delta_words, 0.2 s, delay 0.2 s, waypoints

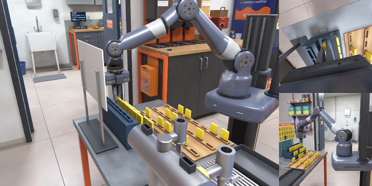R -108 369 924, 0 100 0, 87 0 49, 7. Base. Camera 1281, 0 35 94, 100 1 0

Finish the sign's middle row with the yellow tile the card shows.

R down 1 tipaway 0 close 7 B500500500
